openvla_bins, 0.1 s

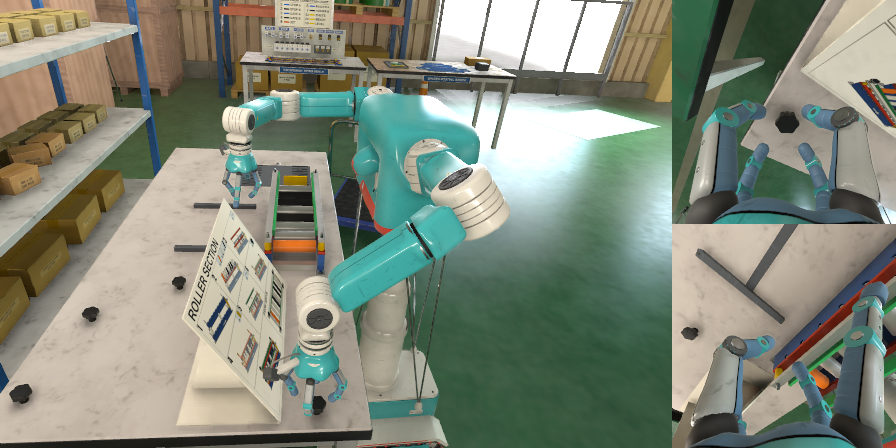R -270 -88 1236, -6 87 49, 100 5 4, 32, tips 0 -23 123, 92 0 112, 0 23 123, -94 0 111. L -42 314 795, -6 87 49, -99 -12 10, 55, tips 0 34 123, 34 0 123, 0 -34 123, -34 0 123. Base. Camera 1586, 6 -87 -49

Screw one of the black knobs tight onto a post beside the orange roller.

128 128 128 128 128 128 65 128 128 128 128 128 128 128 128 128 128 128 128 131 131 133 128 128 128 111 128 128 128 128 128 128 128 128 128 128 128 128 128 128 128
